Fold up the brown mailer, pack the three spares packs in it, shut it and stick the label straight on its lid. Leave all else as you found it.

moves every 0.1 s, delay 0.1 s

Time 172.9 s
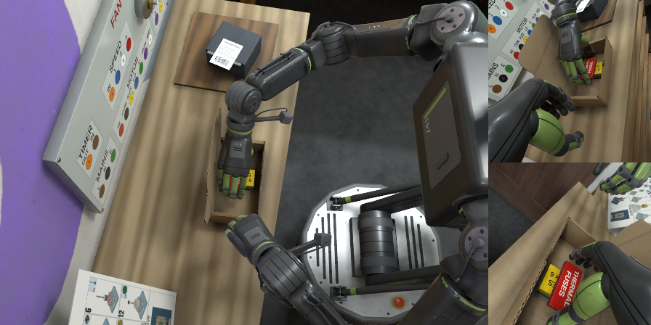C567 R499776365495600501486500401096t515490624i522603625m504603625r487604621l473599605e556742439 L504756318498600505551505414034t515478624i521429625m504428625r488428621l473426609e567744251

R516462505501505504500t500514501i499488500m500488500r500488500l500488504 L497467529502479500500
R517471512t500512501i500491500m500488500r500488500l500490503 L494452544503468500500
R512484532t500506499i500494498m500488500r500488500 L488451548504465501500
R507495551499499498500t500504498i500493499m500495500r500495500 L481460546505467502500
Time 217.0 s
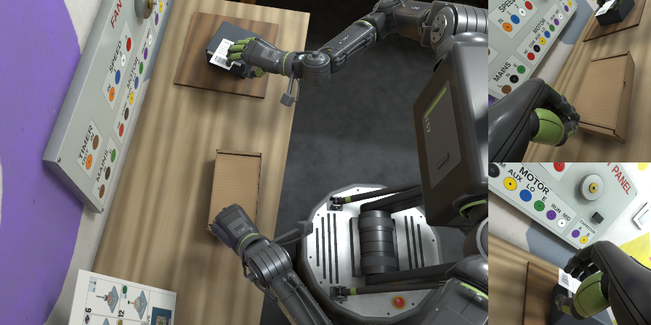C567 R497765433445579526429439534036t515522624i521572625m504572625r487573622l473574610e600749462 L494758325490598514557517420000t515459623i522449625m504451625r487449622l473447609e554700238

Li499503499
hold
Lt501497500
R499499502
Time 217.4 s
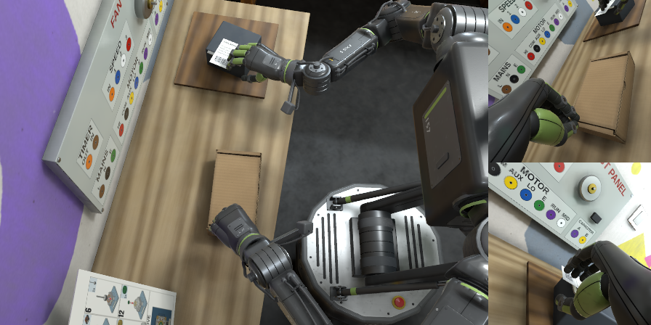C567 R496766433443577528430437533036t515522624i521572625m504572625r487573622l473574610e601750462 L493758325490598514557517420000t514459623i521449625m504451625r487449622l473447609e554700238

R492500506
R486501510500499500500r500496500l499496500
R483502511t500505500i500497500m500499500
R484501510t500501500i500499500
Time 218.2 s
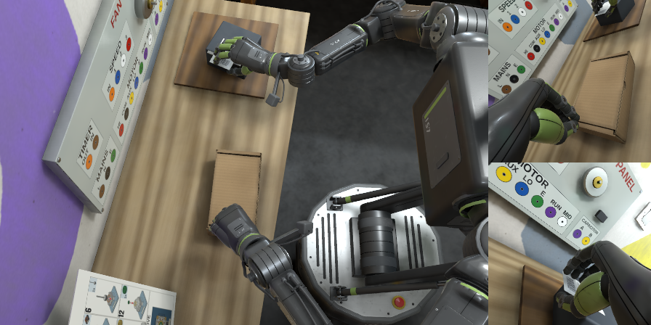C567 R487767439443577527430437533029t515525624i521569625m504571625r487569622l472571610e596749462 L493758325490598514557517420000t515459624i521449626m504451625r487449622l473447609e554700238

R501499500t500505500i500498500m500499500r500496500l500496500
Rt499502501i500497501m500496501r500495500l500494500
Rt500503501i500496501m500495500r500495500l501494499
Rt500503500i500495500m500495500r500495500l501493499
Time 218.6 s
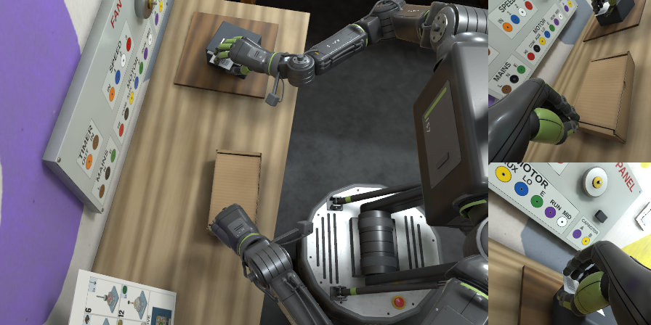C567 R487767439443577527430437533023t515529624i521566626m504567626r487564622l472565609e596749462 L493758325490598514557517420000t515459624i521449626m504451625r487449622l473447609e554700238

Rt500505500i500493500m500494500r500495500l500494500
Rt500505500i500493500m500494500r500495500
Rt500504500i500494500m500494500r500495500l500495500
Rt500505500i500493500m500494500r500494500l500495500 Lt500498499
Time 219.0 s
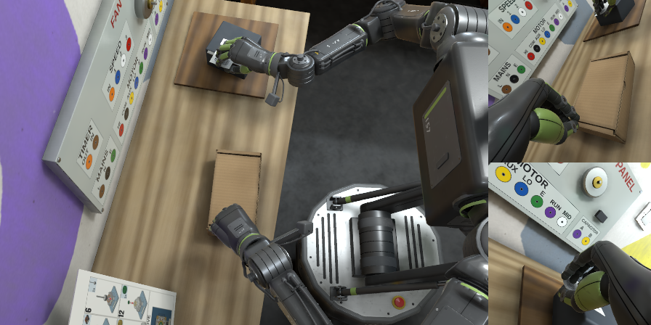C567 R487767439443577527430437533010t515534625i521558626m504560626r487558622l472558609e596749462 L493758325490598514557517420000t515459624i521449626m504451625r487449622l473447609e554700238

Rt500505500i500493500m500494500r500494500l500495500 Li500502499
Rt500505500i500494499m500499499r500495500
Rt500505500i500497499
Rt500505498i500495498m500497498l500495500
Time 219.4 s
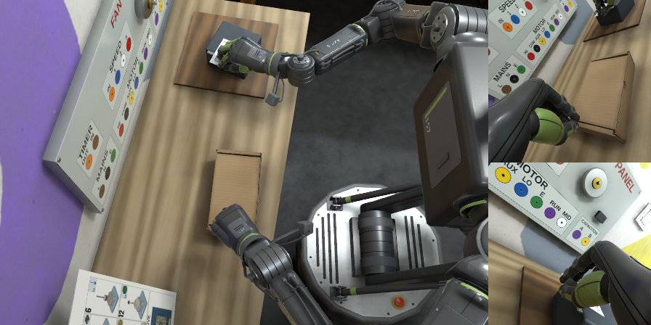C567 R487767439443577527430436533002t515538625i521552626m504557626r487553622l472554609e596749462 L494758325490598514557517420000t514459623i521449625m504451625r487449622l473447609e554700238

Rt501508497i499494498m500496499r501497499
Lt501498499
Rm500497500 Li500503499
Rr500498499 Lt501497500i499503499
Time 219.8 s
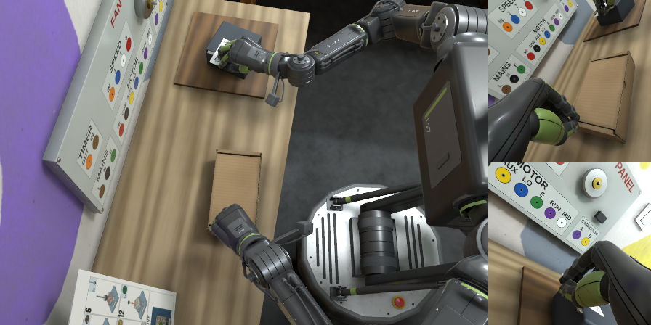C567 R487767439443577527430436532000t515538625i521551626m504555625r488552622l472549609e596749462 L493758325490598514557517420000t515459623i522449625m504451625r487449622l473447609e554700238

hold
Li499503499
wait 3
Li500503499
Lt500498499
hold
hold
Lt501498499
Rm501497499r500501500 Lt501497499i500504499
hold
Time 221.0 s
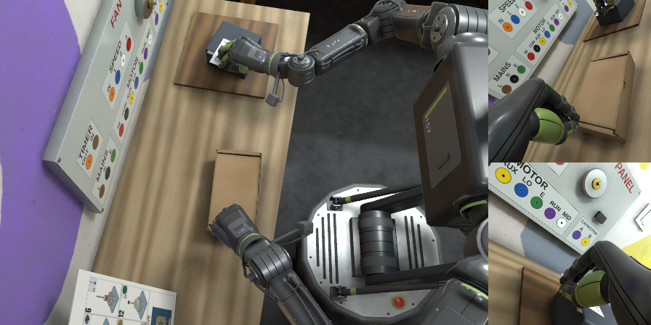C567 R487767439442577527430436532000t515539624i521551626m504555625r487551622l472549609e596749462 L494758325490598514557517420000t515459624i521449626m504451625r487449622l473447609e554700238

Rt500507498r500499500
Li499503499
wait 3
Lt501498499
hold
hold
R501498501e498496503
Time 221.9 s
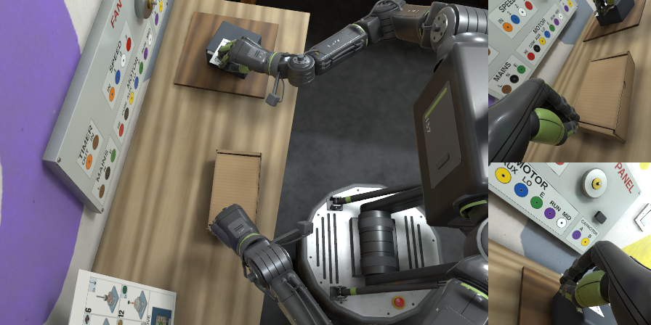C567 R487767439442577527430436532000t515539625i521551626m505555625r487551622l472549609e596749462 L494758325490598514557517420000t515459624i521449626m504451625r487449622l473447609e554700238

R501494501 Li500502499
R500489501
R501484500t500509497i500494498r501498499
R501478500
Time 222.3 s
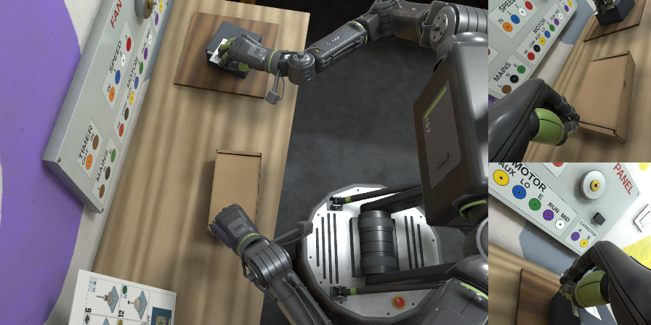C567 R487763439443577527430437533000t515539624i521550626m505553625r487550622l472549609e595747463 L493758325490598514557517419000t515459623i521449625m504451625r487449622l473447609e554700238

R500474499500499500500t501510497i500494498m500498500 Lt501497500i499503499
R500470495498497497500t501511496i499493497m500498499
R502468487496494492500t501512496i499492497 L501499500
R506470471495487485500t502513495i499491496m500498499e477480509 Lt501497499i500503499
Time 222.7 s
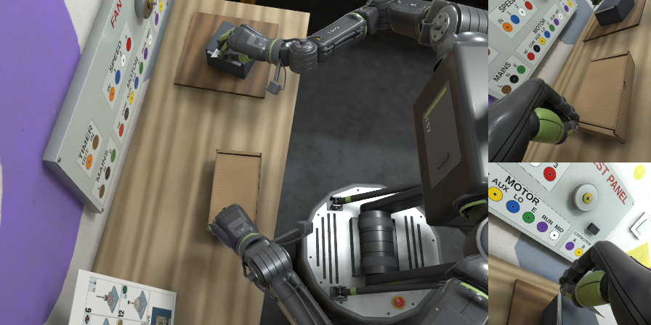C567 R487752436446581522425441531000t515540624i521550626m505552624r488550621l472549609e591743466 L493758325490598514557517420000t515459624i521449626m504451625r487449622l473447609e554700238

R509476456494479480500t502511496i499492497e472478508
R510485451496473484500t502509498i499493498m500499500
R511492450498469490500t503508497i499494498m500498499 L501499500500501500500
R511496451499467495500t503509496 L498501501501505500500
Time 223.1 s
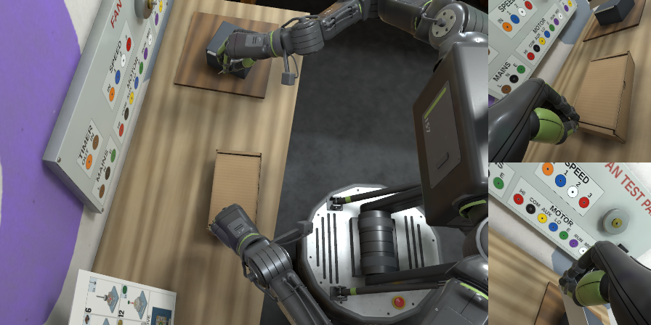C567 R491745416461592501408461502000t513544623i522548625m504552625r488549621l472549609e582735469 L493758325490598514556517419000t515459624i521449626m504451625r487449622l473447609e554700238

R511497452500466497500t503510496i498493497 L495504503501510501500
R510499453500466498500t504511496i498492497m500497499 L490507505501515501500
R509500454499467499500 L488508506502519501500
R510502453497467501500t504511496 L491506505502515501500
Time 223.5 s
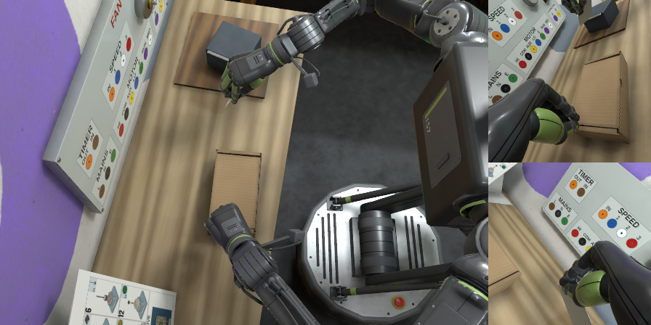C567 R496745395468594484417465457000t512544623i521548625m504552625r488549621l472549609e578732469 L490761327493598518539519410000t515459624i521449626m504451625r487449622l473447609e550704242

R511506452495467504500
R512510452492468507500
R512513454489469509500
R509515461487472508500 Lt500498499
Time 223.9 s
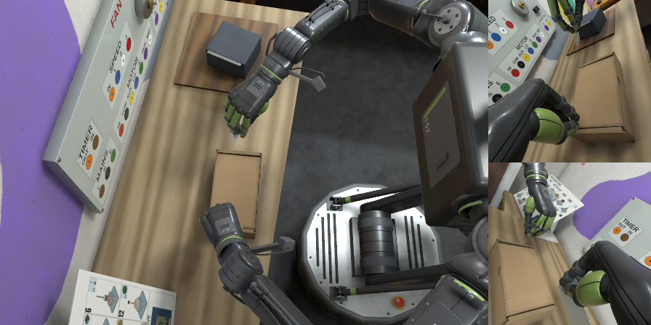C567 R501748374473588461449453428000t512544623i521548625m504552625r488549621l472549609e574733466 L489762328493598519533520408000t515459624i521449626m504451625r487449622l473447609e550705243

R505516468486475507500e493521479
R504517471484476506500e498539464
R505518473482475505500e498545452 L501499500
R505515479482477505500
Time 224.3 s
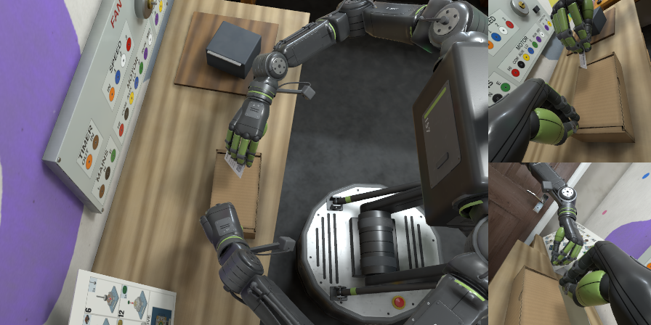C567 R503755360485574435481433428000t512544623i521548625m504552625r488549621l472549609e572746453 L489762328493598519533520408000t514459624i521449626m504451625r487449622l473447609e549705243

R504509486486484503500
R502504493492492502500
R501501497497497501500t504509497i499493497
Rt503504499i500495498m500499499r500501500
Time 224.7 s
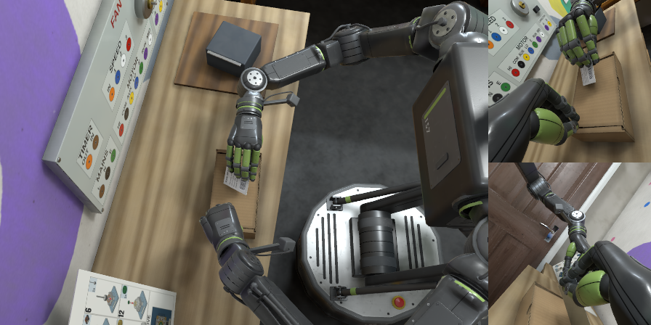C567 R504757356494564423494423436000t512544623i521548625m504552625r488549621l472549609e571752443 L489762328493598519533520408000t514459624i521449626m504451625r487449622l473447609e550705243

R501499501t503503500i500496499m500499500 Lt501497499
hold
Rt503504499
Rt503505498i499495498m500498499r500501500
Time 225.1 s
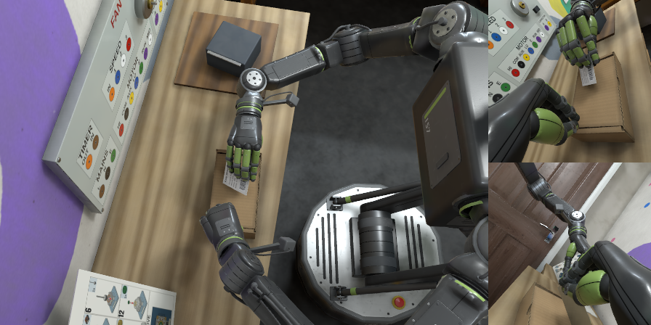C567 R504757356494564423494423436000t512542624i521548625m504552625r488550621l472549609e570752443 L489762328493598519533520408000t514459624i521449626m504451625r487449622l473447609e550705243

R501499500502496503500
R501499500503492506500
R501499499504489509500t504506498m500498499
R501500498505486512500r500501500
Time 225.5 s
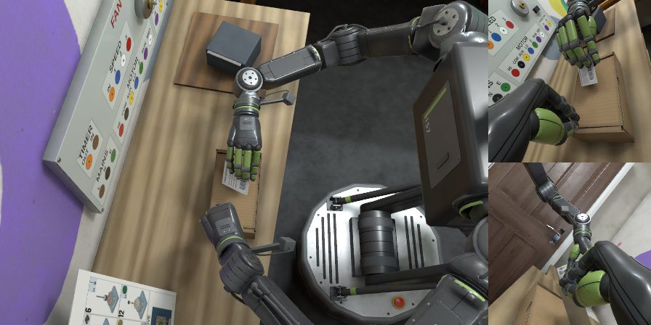C567 R504758356496567425507426433000t512542623i521547624m504552625r488550621l472549609e567750442 L489762328493598519533520408000t514459624i521449626m504451625r487449622l473447609e550705243

R501502498504484513500t504507498
R501504499504484514500
R501506499503484515500
R502508498502483516500t504508498
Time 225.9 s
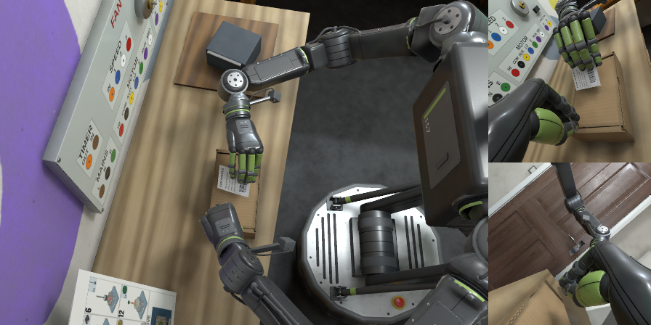C567 R504760355499570429537434434000t512542623i521547624m504551625r488551621l472549609e559746437 L489762328493598519533520408000t514459624i521449626m504451625r487449622l473447609e550705243

R502510498500484516500
R501510499500485515500i499495498m501498499
R501507500500489511500
R502504500499493507500t504509497m500497499
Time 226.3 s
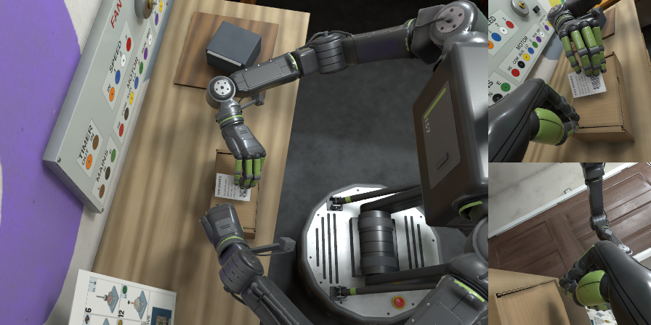C567 R504764354499570429563445445000t512542624i521547624m504552625r488551621l472549609e553744431 L489762328493598519533520408000t514459624i521449626m504451625r487449622l473447609e550705243

R502502501499496503500t504506499i500497499m500498500r500501500
R501500501500499501500
Rm500498499
Ri499496498m500497498
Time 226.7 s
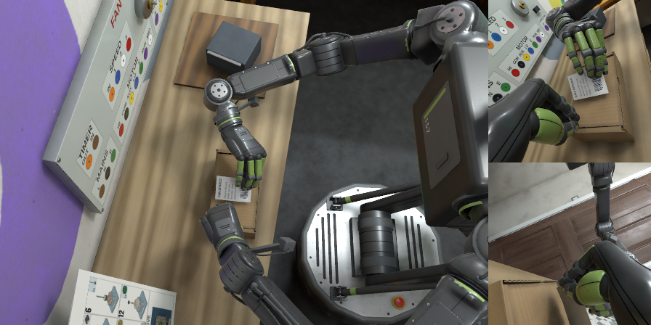C567 R504765354500570428566447448000t512542624i521548625m504552626r488552621l472549609e553743430 L489762328493598519533520408000t514459624i521449626m504451625r487449622l473447609e550705243

Rt504506498r500501500 L501499502
R501503502497499500500t504507498i499495498 L500499508499502500500
R502507503494498500500 L499499516498506500500
R502509504492498499500 L498499528497510499500e478501525
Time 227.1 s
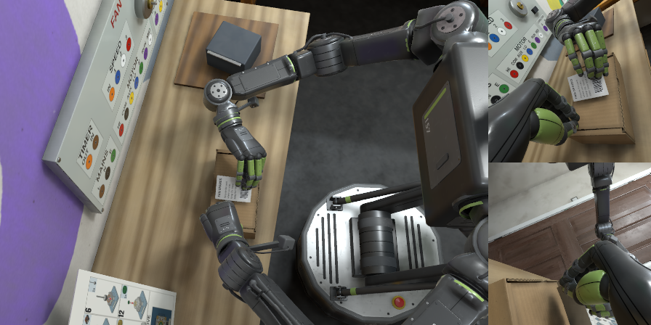C567 R504766355501567426567445451000t512543624i521549625m504552625r488553621l472549609e553744429 L489762331494598518530519406000t514459624i521449626m504451625r487449622l473447609e547706245

R501509505493498499500t503506498r500501500 L496499537496512499500e473498533
R501508503495499500500 L496499541495513500500
R501505501t503505498i500496498m500498499 L497499540495513500500
R502502501500500500500t501502500i500499500m500499500 L498500533496510500500
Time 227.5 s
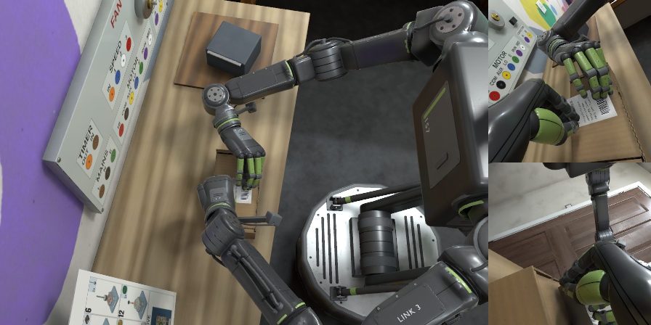C567 R504770356502561421567440456000t512543624i521548625m504552625r488554621l472549609e553745427 L487762347499599512512512401000t514459624i521449626m504451625r487449622l473447609e536705261

R503499500t500499500i500501500m500501500l500501500 L500501523498506500500
R504498500t500497500i500503500m500503500r500503500l500503500 L501508513499503500500
R504498500t500495500i500505500m500505500r500505500l499505500 L501515506
R502498501t502490500i500509500m500508500r500507500l500512500 L501517503
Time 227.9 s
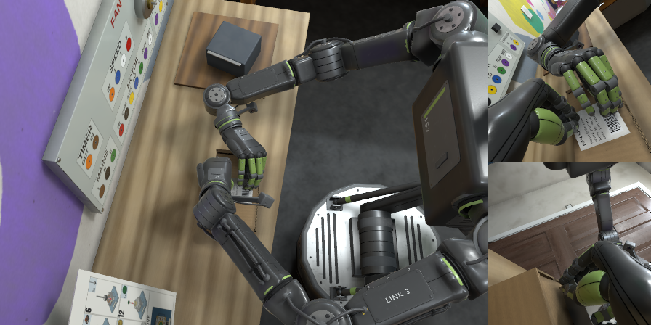C567 R505770356503561421567441456000t511540624i522551625m504555625r488557621l472552609e554746428 L487766354500599510506510401000t514459624i521449626m504451625r487449622l473447609e533708268

R500499503t503490500i500509500m500506500r500504501 L501515501
R499499504t504491500m500503500 L501512500
R500499504l500503500 L501511500
Rt503496501 L501509500e500504503
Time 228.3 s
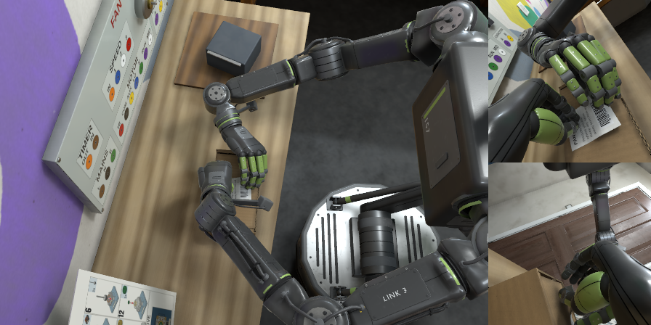C567 R505770357503561421567441456014t515531624i522560625m504561625r488561622l472562609e554745428 L487771354499599510506510401000t515458623i521449626m504451625r487449622l473447609e533711269

L502510500t501494498i500505498m501501499e500502502
Rt503499501 L502511500t501489496i499508497m501502499
Lt501488496i499509497
Rt503500501 L502511501
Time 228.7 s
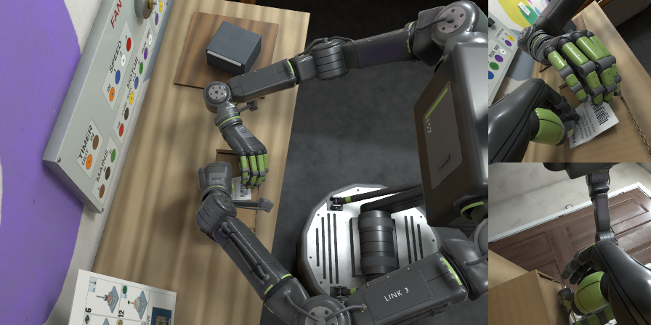C567 R505769357502561421567441456015t514530624i522560625m504561625r488561622l472563609e553745428 L486772354499599511506511401000t515457623i521449626m504451624r487449622l473447609e533711270

Rt503500501
Rt503500501 Lm500502499
Rt503500500e499498503
R505500500t503501500
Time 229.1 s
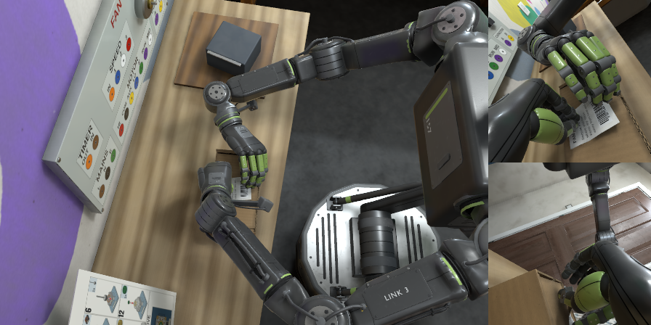C567 R505769357502561421567441456014t515531625i522560625m504561625r488561622l472563609e553745428 L486772354499599511506511401000t515457623i522449626m504451624r487449622l473447609e533711270

R510499500
R515499501t504502500 Lt501489496
R518499501t506505499
R518499501t510510499
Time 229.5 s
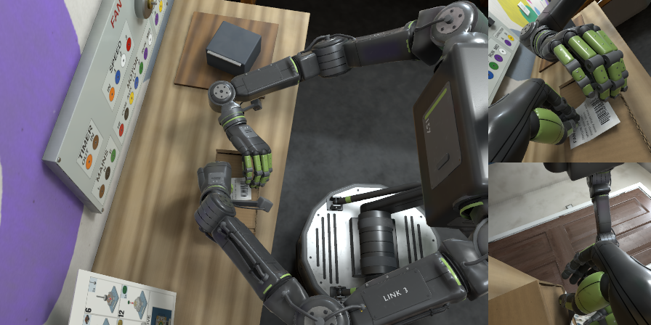C567 R509769357501561421568441455023t508522625i522560625m504561625r488561622l472563609e557747432 L486772354499599511506511401000t516456623i522449626m504451624r487449622l473447609e533711270

R517499501t513514498
R513500500t514517498
R509500500t515520497
Rt516522496
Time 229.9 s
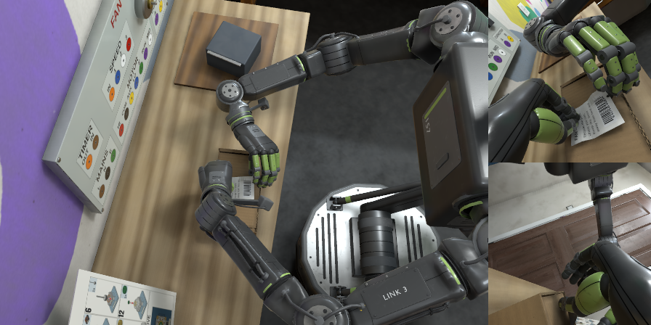C567 R512769357501561421568441455024t508521626i522560625m504561625r488561622l472563609e560749434 L487772355500599511506511401000t516456623i522448626m504452624r487449622l473447609e533711270

Rt517524495
Rt517525494
Rt505511497
hold
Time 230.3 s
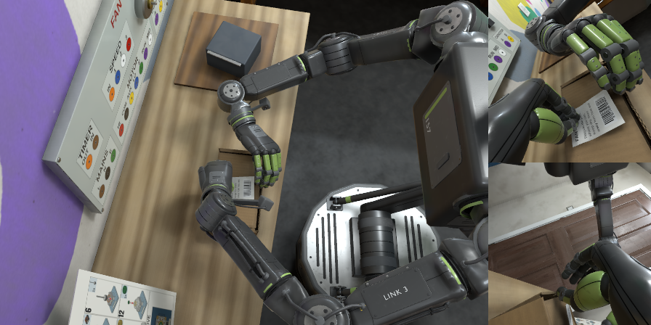C567 R513769357502561421568441456012t518533625i522560625m504561625r488561622l472563609e560749434 L487772355499599511506511401000t516455623i522448626m504452624r487449622l473447609e533711270

R502497500t503510497
R502495500
R502491500t499502499
R503487501t496494502
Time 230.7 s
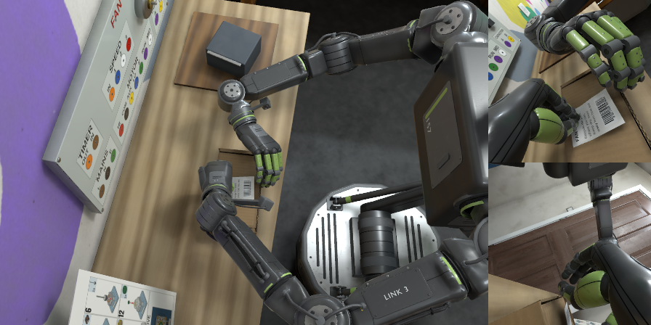C567 R514767357503561421567441456004t520541622i522560625m504561625r488561622l472563609e560749435 L487772355499599511506511401000t516455623i522448626m504452624r487449622l473447609e533711270

R505485502t495492502
R507487502
R506491501
R503496501
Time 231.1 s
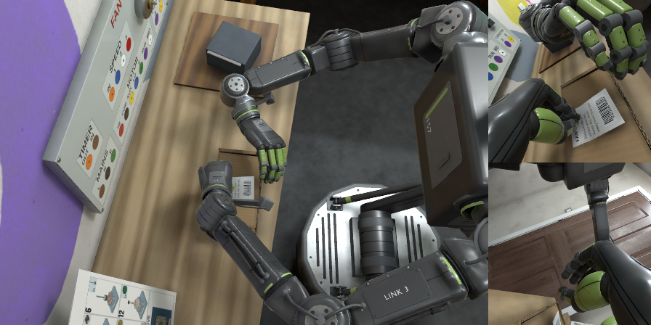C567 R516762358502561421567441456011t515534624i522560625m504561625r488561622l472563609e561749437 L487772355499599511506511401000t516455623i522448626m504452624r487449622l473447609e533711270

hold
hold
hold
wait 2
R499500499
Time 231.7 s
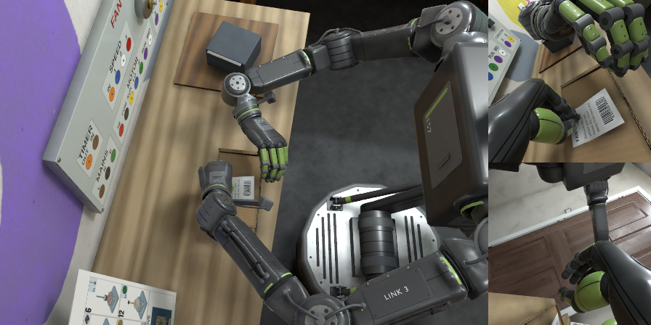C567 R517762358503561421567441456012t515534624i522560625m504561625r488561622l472563609e562749438 L487772355499599511506511401000t516455623i522448626m504452624r487449622l473447609e533711270

hold
hold
hold
R497495513506506497500t500487500i499512500m500512500r499513500l500512500
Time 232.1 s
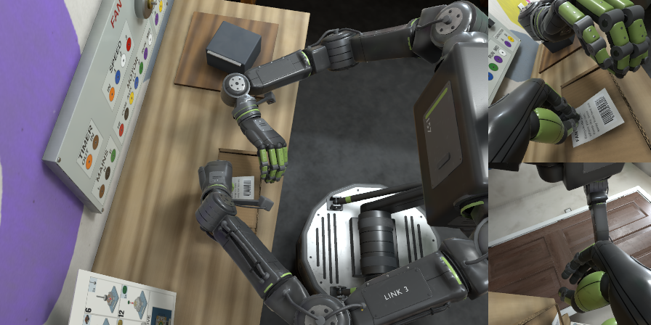C567 R516762358503561421567441456012t515534624i522560625m504561625r488561622l472563609e561749437 L487772355499599511506511401000t516455623i522448626m504452624r487449622l473447609e533711270

R493490529513513493500t500481500i499519500m500517500r499519500l500516500 Li499508497
R489485547521520488500l501515500e511477545 L502505498t500495498i499504498m500498500r500498500l499497501
R486482557526525483500i500508500m500508500l500509500e509467550 L504499497t499504501i500498499m500493501r500494500l499493501
R484480561528525480500t500497500e505462543 L506493497t500511502i500494499m500489501r500492500l501493500
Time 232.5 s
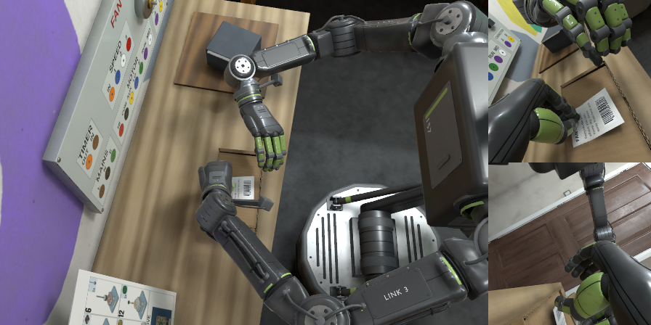C567 R512758373496578438547446430046t515516624i521578625m504577625r487579622l473580610e566740454 L487771355499599511506511401000t515455623i522447626m504450624r487448622l472446609e533710269

R487482554524521481500e500465530 L508487498500498500500i500490501r500493500l501494500
R491486537516514486500 L510489498499492500500i499494500l500496500
R496493520509508492500 L511495498498485500500
R499497507504503496500 L511499499498479500500
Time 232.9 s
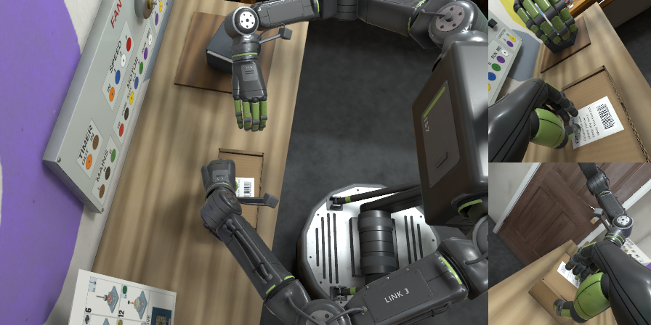C567 R507753394504593464514464408049t515514624i521579625m504579625r487580622l472582610e566729463 L490768354499600509514509401011t515466624i521439626m504440625r487440622l473438609e534705265

L510499499499476499500
L510500499499476499500e501489495
L510500500498474499500e504511495
L510499501498470499500e507532497
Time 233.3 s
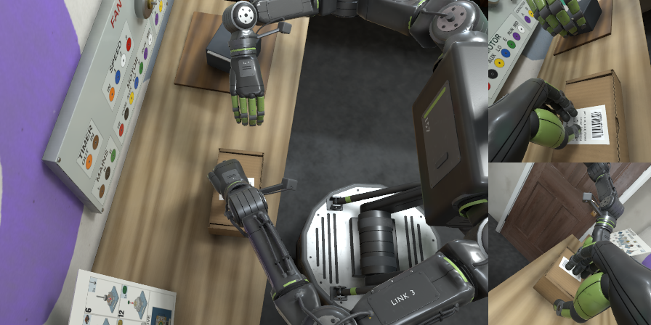C567 R507753395505594466512465407049t515514624i521579625m504579625r487580622l472582610e565729463 L494768354497600506546506411012t515466625i521440625m504440625r487440622l473437609e535702262

L508498500498467499500e505533503
L507499499499465499500
L507499499499466499500
L506500499499474499500
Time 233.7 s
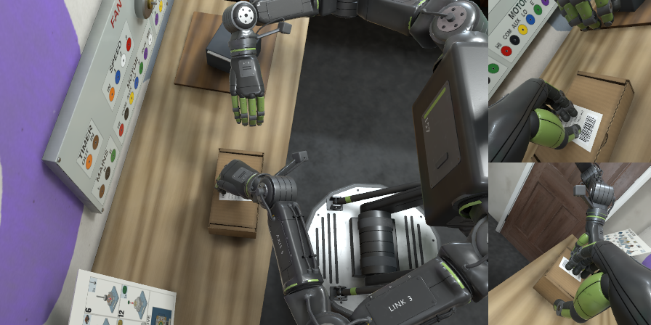C567 R507753395505594466512465407049t515514624i521579625m504579625r487580622l472582610e565729463 L497769354497600502582503443012t515466625i521440625m504440625r487440622l473437609e536713265

L504502500499485499500
L502506500
L501509499500499500500
L501511499
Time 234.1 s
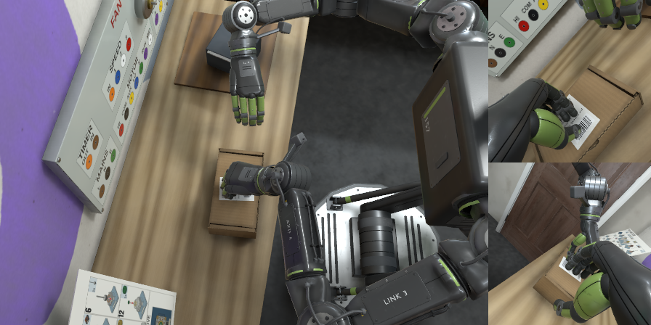C567 R507753395505594466512465407049t515514624i521579625m504579625r487580622l472582610e565729463 L498770354498600501592502460012t515466625i521440625m504440625r487440622l473437609e536716267

L501510499
L501508499
hold
hold
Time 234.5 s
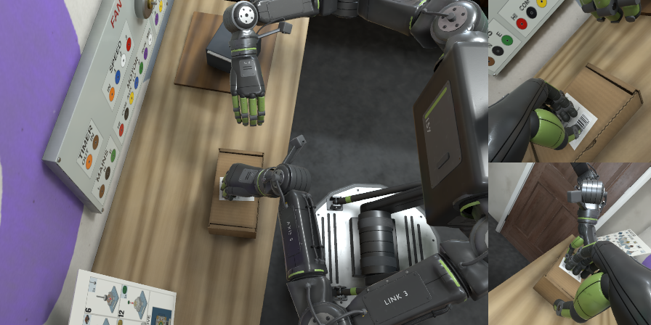C567 R507753395505594466512465407049t515514624i521579625m504579625r487580622l472582610e565729463 L498772354498600501592503460012t515467624i521440625m504440625r487440622l473437609e536717268

hold
R500499500 Lm499499501
hold
Li501498501
hold
Lm500498501
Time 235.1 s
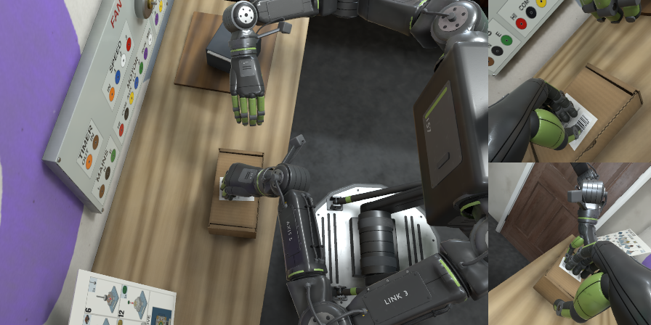C567 R507753395505594466512465407049t515514624i521579625m504579625r487580622l472582610e565729463 L498772354498600501592502460012t515467625i521441625m504441625r487440622l473437609e536717268

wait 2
R501499499
Li500497501m500497501
R501499499
Lt501498499
hold
L502506498t501507499i500488501m501489501r500492500l500492500
L502500498t501521500i500473500m501479501r501484500l500485500e499496500
L502492498t500524499i499471499m501478500
